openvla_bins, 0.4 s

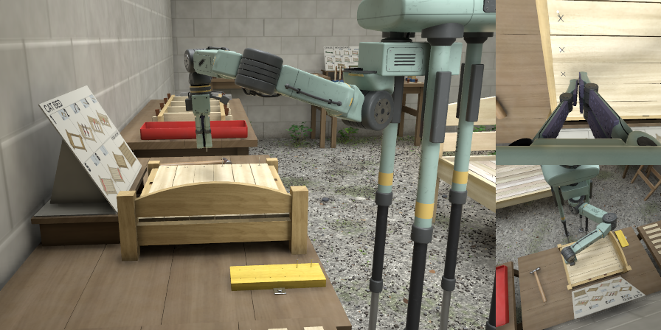R -134 -70 1457, 5 97 23, 8 22 -97, 2. Base. Camera 489, -1 -96 -26

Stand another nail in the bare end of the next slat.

120 125 149 128 128 128 0 128 128 128
